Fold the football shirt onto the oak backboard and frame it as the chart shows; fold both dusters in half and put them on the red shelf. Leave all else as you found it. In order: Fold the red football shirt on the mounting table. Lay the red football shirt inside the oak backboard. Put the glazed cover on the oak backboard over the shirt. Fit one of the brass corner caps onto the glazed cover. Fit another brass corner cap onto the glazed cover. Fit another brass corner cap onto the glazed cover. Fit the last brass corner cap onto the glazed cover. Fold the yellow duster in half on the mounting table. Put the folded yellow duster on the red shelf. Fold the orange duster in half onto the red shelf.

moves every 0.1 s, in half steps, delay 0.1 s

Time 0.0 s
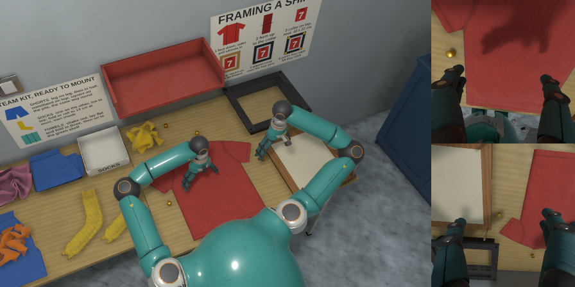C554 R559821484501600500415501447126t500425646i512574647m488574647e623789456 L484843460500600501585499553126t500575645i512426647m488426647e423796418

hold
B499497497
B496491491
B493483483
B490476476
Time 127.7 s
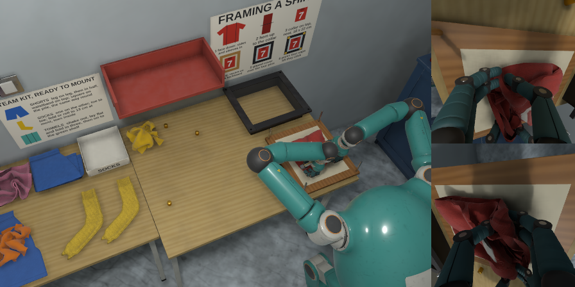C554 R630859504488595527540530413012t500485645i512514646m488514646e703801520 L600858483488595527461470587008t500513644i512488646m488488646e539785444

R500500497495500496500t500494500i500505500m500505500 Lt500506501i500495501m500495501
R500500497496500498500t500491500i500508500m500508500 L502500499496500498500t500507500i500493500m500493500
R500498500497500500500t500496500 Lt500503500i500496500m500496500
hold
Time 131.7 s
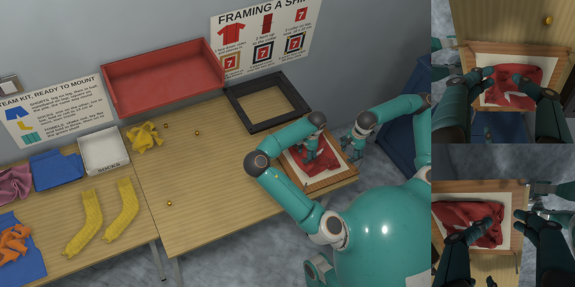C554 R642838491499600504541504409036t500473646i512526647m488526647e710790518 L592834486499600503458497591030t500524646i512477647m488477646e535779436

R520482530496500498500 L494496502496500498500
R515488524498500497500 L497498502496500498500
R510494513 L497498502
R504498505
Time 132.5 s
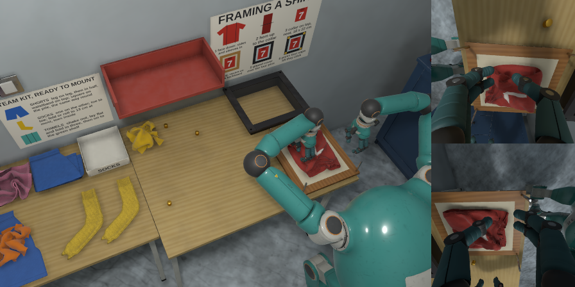C554 R647833498500600500541500409036t500473646i512526647m488526647e716790517 L590833487500600500458501591030t500524646i512477647m488477646e535780437

R474502525 L500504530
R472504529e477498502 L500504533i500501500
R467506532t500501500i500499500m500499500 L502506536
R462506536 L503510540
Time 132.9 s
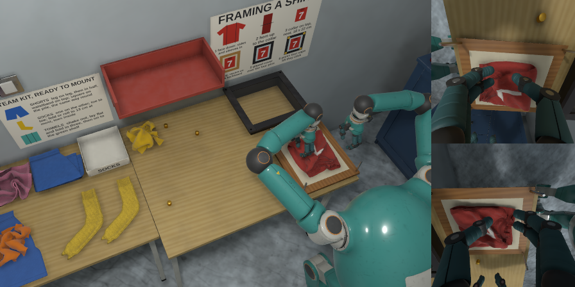C554 R641834504501600500541500409034t500474646i512525647m488525647e712791518 L590834493500600499458501591030t500524646i512477647m488477646e538781440

R460510540t500505499i500497499m500496499 L504514545
R458512544t500503500i500497500m500497500 L503516548t500499500
R456516548t500504499i500497499m500497499 L502518546m500501500
R456520551t500499500i500501500m500501500 L501522547e522506523
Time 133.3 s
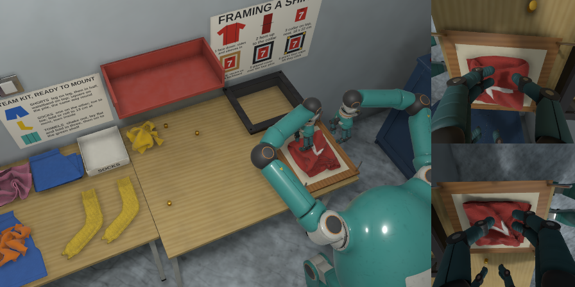C554 R632836514501600500541500409028t500477645i512523646m488522646e704793519 L591837503500600499458501591029t500523646i512478647m488477646e542783446

R455524554498500501500t500499500i500500501m500501500 L499526546e522508523
R455530554m500500501 L500528543e519520526
R459536551501500502500i500499500 L501534537e513526520
R465542544 L500538530e513520518
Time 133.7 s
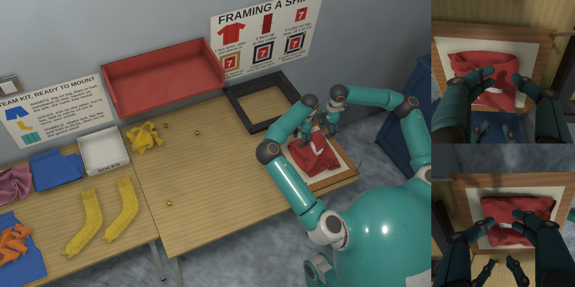C554 R623842526501600499541499409029t500477645i512523647m488522647e695797520 L591843513500600499458501591028t500523646i512478647m488478646e547786452

R479542528 L500538520
R491542514e494516502 L500536510
R496538505e501512502 L500536503502500499500
R498536501 L500536500
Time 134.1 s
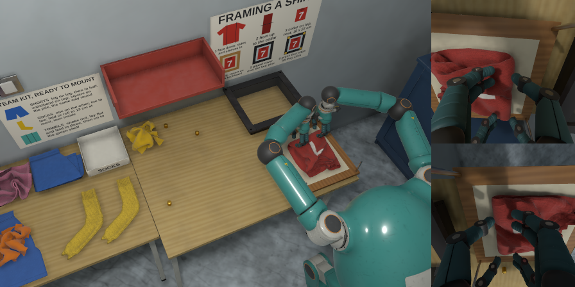C554 R619851531501600499541499409028t500477645i512522646m488522647e691801520 L591851517500600500459500591028t500523646i512478647m488478646e550790455

R499536498 L500534500
R500534500 L500532500
R500518500 L500520500
hold
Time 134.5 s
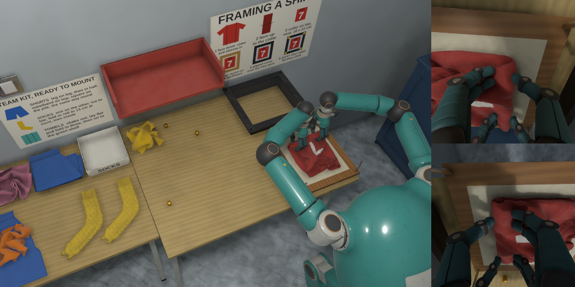C554 R619859531501600500541500409028t500477645i512522646m488522647e691805520 L591858517500600500458500591028t500523646i512478647m488478646e549794456

hold
R500500500
hold
Rm500498499 Lt500499500
R501502502t500504499i500497499m500495498 L498500501t500496498i500503499m500503499
R501502504501500502500t500509497i500493498m500492497 L498500504t500491497i500507498m500506498
R499502506t500515495i500489497m500488497 L498502504t500486495i500511497m500510497
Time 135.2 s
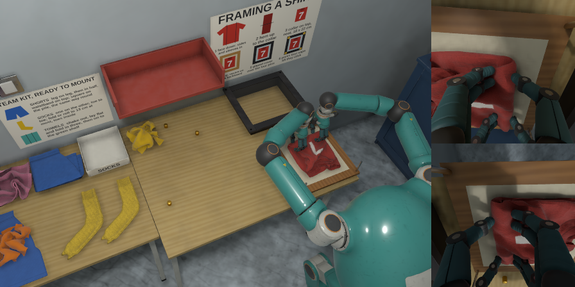C554 R619859531500600500541500409026t500477645i512521646m488520646e691805520 L591859517500600500459500591026t500522645i512478646m488479646e549794456

Rt500519492i500485495m500485495 L498502504t500482493i500514495m500514495
R498500501t500516493i500486495m500486495 L498500504t500484493i500514495m500514495
R498500504t500511496i500490497m500490497 L498500504t500489496i500510497m500511497
Rt500509497 L499500506t500492497
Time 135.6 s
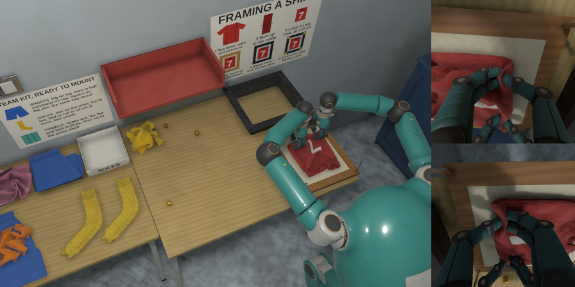C554 R618859532500600500541500409003t500490641i512511643m488510643e691806520 L590859518500600500459500591001t500507640i512489643m488489643e549794456

R500500503t500510496 Lt500491497i500508498
R500500503t500511495i500490496m500489496 L500500503m500509497
R498500504t500513494i500489496m500488495 L498500504t500489495i500510496m500510496
Rt500514494i500488496m500487495 Lt500488494i500511496m500511496
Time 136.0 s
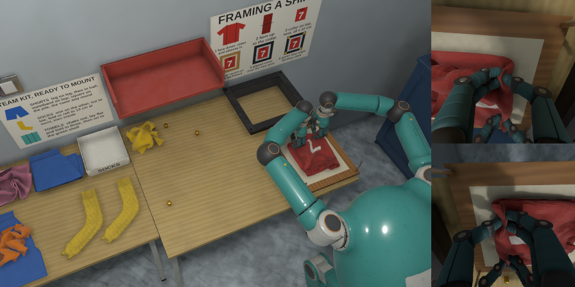C554 R618859533500600500541500409003t500490642i512511644m488510644e691806520 L590859519500600500458500591001t500507642i512490644m488489644e549794457

R498500504t500515493i500487495m500486494 L498502504t500486493i500512495m500513495
Rt500516492i500485494m500485494 L498502504t500485492i500513494m500514494
Rt500517491 L498500504t500484492i500514494m500514494
R498500504i500485493m500484493 L498500504
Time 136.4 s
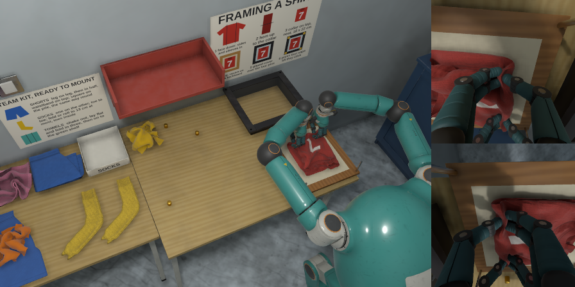C554 R618859533500600500541500409002t500491642i512510645m488509645e691806520 L590859520500600500459500591000t500507642i512491644m488490644e550795457

Rt500518491i500485493 L498500504m500515494
Lt500484491
Li500515494
Ri500484493 Lt500483491
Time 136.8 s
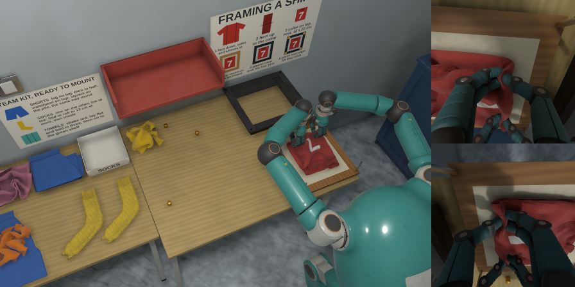C554 R618859534500600500541500409002t500491643i512510645m488509645e690806520 L589859520500600500459500591000t500507642i512491645m488491645e550795457

hold
Lm500515493
Li500515493m500516493
Rm500483492 Lt500482490
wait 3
R498498501 L497500502
R497496502 L494498505
R496496505497500500500 L490496507
R496496505 L487496510
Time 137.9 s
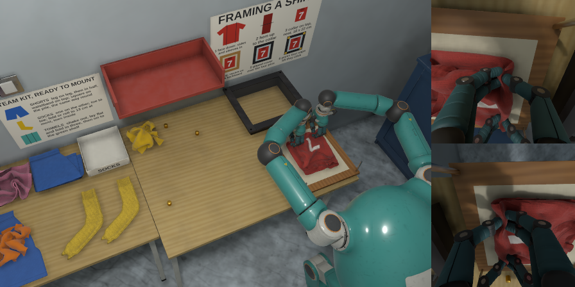C554 R617858534500600500541500409002t500491643i512510645m488509645e690805520 L589858521500600500459500591000t500507642i512491645m488491645e550795457

R496498505 L488498511
R496502505 L490502510
R498506504 L489504508
R498506504 L492504506
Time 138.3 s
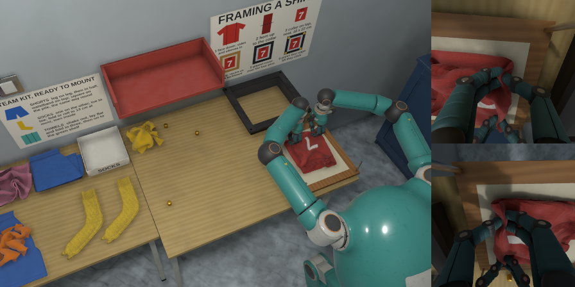C554 R617858535500600499541499409002t500491643i512510645m488509645e689805520 L586858523500600500459500591000t500507643i512491645m488491645e551795458

L495504504
R501502502
hold
hold
hold
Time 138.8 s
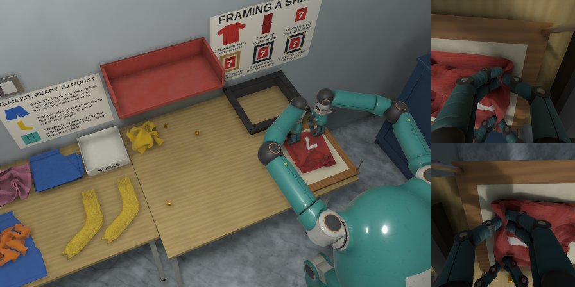C554 R617859536500600499541499409002t500491643i512510645m488509645e688806520 L585858524500600500459500591000t500507643i512491645m488491645e551796458

Rt500517491i500485493m500485493 Lt500484492i500514494m500514494
Rt500516492i500486494m500486494 Lt500486493i500512495m500513495
R500500503t500511495i500490496m500490496 Lt500491496i500508497m500508497
R501500504503500500500t500499500i500500499m500501499 L501500502t500502500i500499500m500500499
Rt500490502i500508501m500509501 Lt500512502i500490501m500491501
R500500503t500491502 L501502502498502501500t500510502i500492501m500494501
R500500503t500486502i500512501m500512501 L501502502t500516502i500487501m500487501
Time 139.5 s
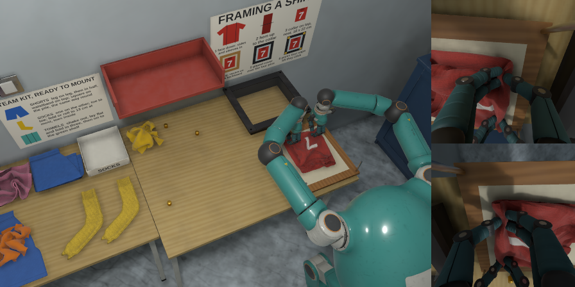C554 R617859536500600500541500409007t500488643i512512645m488511645e689806520 L585858524500600500458500591005t500511644i512489645m488489645e551796458

R501500502t500492502i500507501m500507501 L501500502500500500500t500509501i500492501m500492501
Rt500496500 Lt500505500m500495500
Li500499500
Rt500501500m500501500
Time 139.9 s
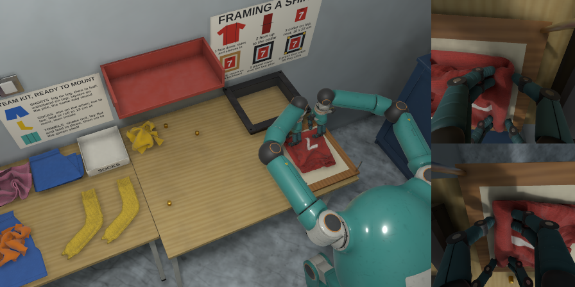C554 R617859537500600500541500409028t500477645i512522647m488521647e689806520 L585858524500600500459500591028t500523645i512478646m488478646e551796458

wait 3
R500488503 L500488503
R498474504 L501476504
R497466502 L500470503
R498466501i500499500 L498468501
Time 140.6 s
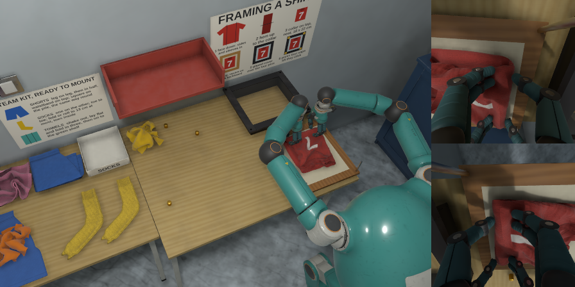C554 R617856537500600500541500409028t500477646i512522647m488522647e688805520 L585856524500600500459500591028t500523645i512478646m488478646e552795458

R502466496 L499468496t500497499i500503499m500502499
R506468488t500501500m500499500e509478498 L505470486t500498500i500501500m500501500
R514472472e517476500 L510470467t500498500i500502500m500502500
R522472456i500499500 L516470448t500499501i500500501m500501501
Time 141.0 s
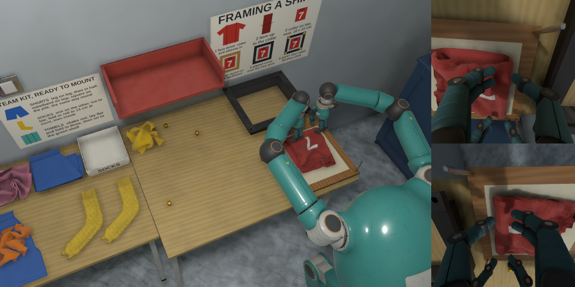C554 R617849536500600500541500409027t500477646i512521647m488522647e688801519 L586849523500600500459500591025t500522645i512480646m488479646e552792457

R528476444t500504499i500497499m500497499 L519474436t500498500i500502500m500501500
R531484439499500498500t500501500i500499500m500499500 L523484430t500501500i500499500m500499500
R528490441 L521488434500500500500t500501500i500499500m500500501
R525494446 L518494441t500501500i500499500m500500501
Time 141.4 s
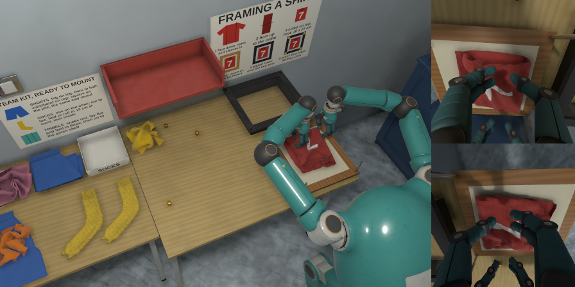C554 R622844525500600501541501409023t500480645i512520646m488520646e695798520 L590844510500600500459500591023t500521645i512481646m488480646e545787451

R521498449 L517496447
R521498454 L517498452
R517498460e512490499 L514498459m500500499e495486486
R514500465 L512498466
